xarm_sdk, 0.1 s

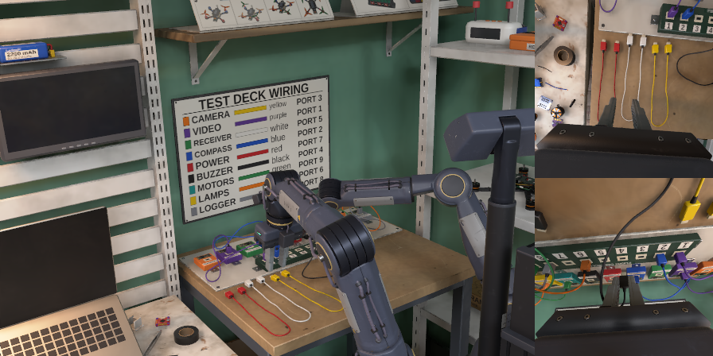R 639 28 82, 68 0 -73, 0 100 0, 15. L 428 246 130, 21 0 -98, 0 -100 0, 27. Base. Camera -767 988 821, 81 -49 -32, -53 -84 -5
right.set_servo_cartesian([638.7, 27.7, 82.0, 179.9, 43.0, 179.9])
right.set_gripper_position(116)
left.set_servo_cartesian([428.1, 246.1, 129.8, -180.0, -12.1, 0.0])
left.set_gripper_position(209)
base.move(0.0, 0.0, 0.0)

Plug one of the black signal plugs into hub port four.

right.set_gripper_position(0)
left.set_servo_cartesian([428.1, 245.9, 129.9, -179.9, -12.1, 0.0])
base.move(0.0, -0.1, 0.0)
